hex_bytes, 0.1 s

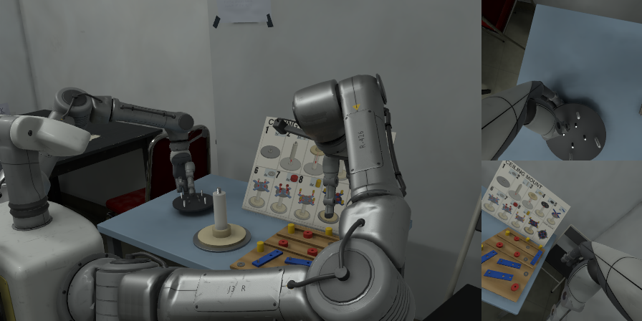R 183 374 861, 0 100 0, 68 0 73, 104, tips 9 -10 133, 25 112 135, 7 113 135, -11 113 131. L -186 576 1431, 20 62 -76, 15 -79 -60, 17, tips 17 -41 134, 25 -77 136, 6 -73 135, -11 -43 72. Base. Camera 611, -1 31 95, 100 5 0

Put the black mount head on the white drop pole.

800800800800800800000800800800800800800800800800800800800800800800800800800DEC8037EF800800800800800800800800800800800800800
